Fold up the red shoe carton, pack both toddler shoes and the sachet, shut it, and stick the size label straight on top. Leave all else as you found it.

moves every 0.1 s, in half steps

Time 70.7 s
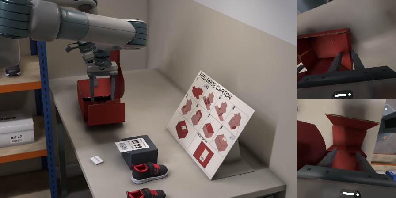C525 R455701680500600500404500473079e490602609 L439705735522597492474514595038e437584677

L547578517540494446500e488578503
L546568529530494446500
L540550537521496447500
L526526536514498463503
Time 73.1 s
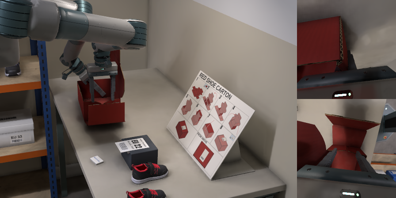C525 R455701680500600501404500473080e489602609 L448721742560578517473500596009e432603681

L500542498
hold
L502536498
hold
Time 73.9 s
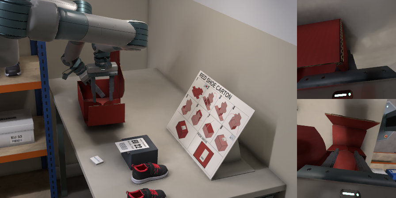C525 R455701679499600504404500473065e492603605 L448723742556581516473500596009e432603681

R505430478533538514500
R506420470519554515500
R508422466501566514500e533472448
R508424464489572513500e524466468
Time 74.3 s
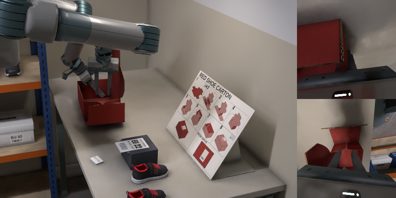C525 R456690675495598521400496495040e501600591 L448723742556581516473500596009e432603681

R508430462485574513500e517466479
R511450455485574511500e518480469
R514472447487574511500e516494463
R516488441489576509500
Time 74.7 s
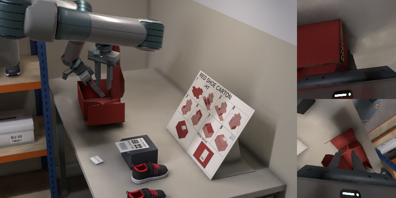C525 R458679666496599516410490543040e504596586 L448723742556581516473500596009e432603681

R516494439489576509500
R516494439489576509500
R516496435487574509500
R522510413489574507500e517514425
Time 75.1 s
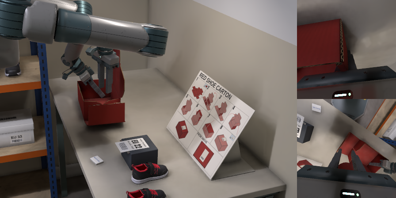C525 R460678657497599512434489574040e506598577 L448723742556581516473500596009e432603681

R529532394492570505500e516522403
R529558396494556506500
R523580417498538504500
R515596449500520502500
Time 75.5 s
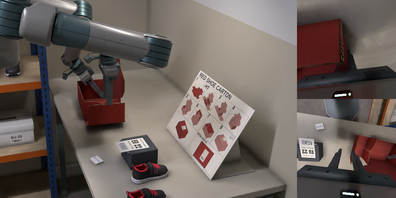C525 R465685638497600509469490595040e508603561 L448723742556581516473500596009e432604681

R508606474502510498500
R497614508507504492500e476568496
R490616535513502485500e468574522
R482596555515500483500e465572538
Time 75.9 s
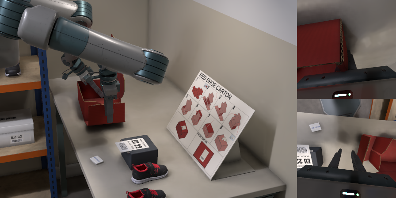C525 R465704637501599512473488596040e505614558 L448723742556581516473500596009e432603681

R480568563517500483500e467560538
R482516565517500489500
R482472567516500497500
R481444571518498503500
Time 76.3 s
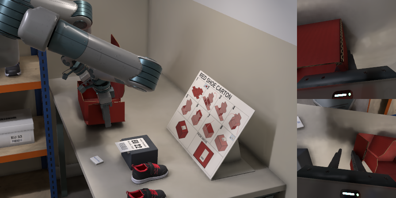C525 R463711646508598521472482594040e501622564 L448723742556581516473500596009e432603681

R479440575520498505500
R477450583526498508500e499498516
R474462589530498508500e495508514
R474476592528498508500e488514523
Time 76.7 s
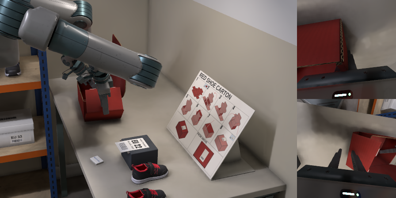C525 R459701660504594535472468590040e501621567 L448723742556581516473500596009e432603681

R474488592520498505500e482520537
R472500586e476516557
R475508579500500500500
R478512567488500495500
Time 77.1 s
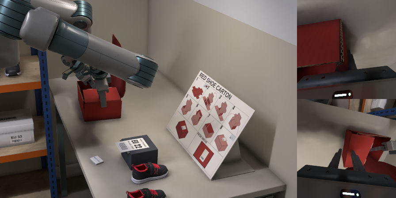C525 R455700673501591542472460587040e497623575 L448723742556581516473500596009e432603681

R482512559478502493500
R485518545467502490500
R490522531461504489500
R495518518468502492500
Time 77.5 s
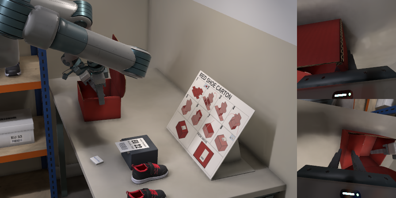C525 R452702682506596528472475593040e491621593 L448723742556581516473500596009e432603681

R497510510
hold
hold
hold
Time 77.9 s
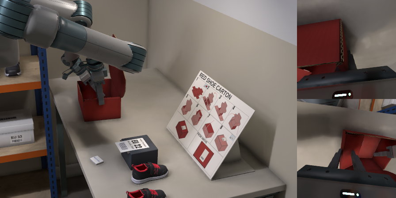C525 R452703683508598520472483594040e488620598 L448723742556581516473500596009e432603681

R512530505491502477500e473500540
R528556508483506457500e445506575
R543576511486508437500e422520589
R555576510495508429500e419534573
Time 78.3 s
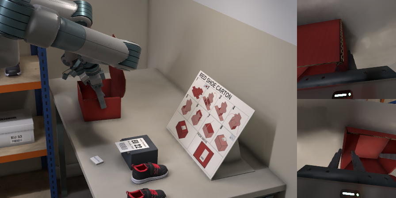C525 R454709684521597515471492595040e482621607 L448723742556581516473500596009e432603681

R558562502506504434500e435540544
R555546494510502443500e450538523
R543526491508500462500e473526508
R525514492
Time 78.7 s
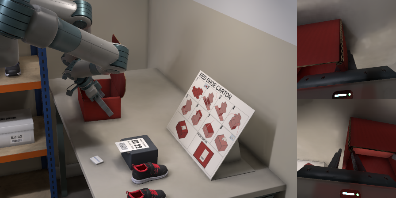C525 R463718684556581516472500596040e473627613 L447723742556581516473500596009e432603681

hold
hold
hold
hold
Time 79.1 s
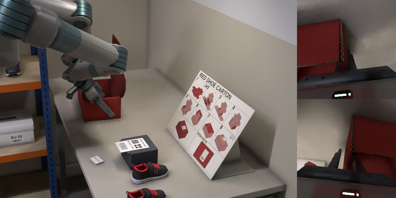C525 R465719684559579517472500596040e472627613 L447723742556581516473500596009e432603681

hold
R504502498498502500468
hold
hold
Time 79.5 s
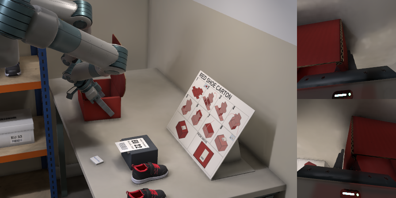C525 R465719684559579517472500596020e472628613 L447723742556581516473500596009e432603681

R504500496
R504500496500500500500
hold
hold
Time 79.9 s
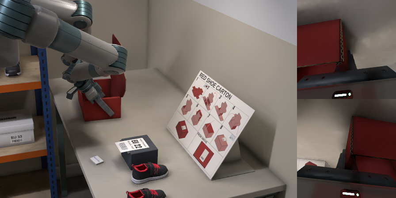C525 R465719684559579516473501596009e472628614 L447723742556581516472500596009e432603681

hold
hold
R504506498
R504512498
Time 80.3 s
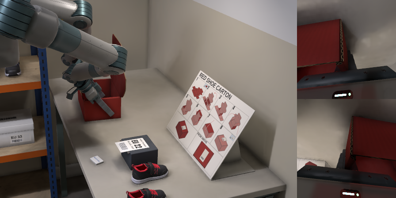C525 R465720683559579516473501596009e472628614 L448723742556581516472500596009e432603681

R504520498
R504526498
R502532498
R502534498
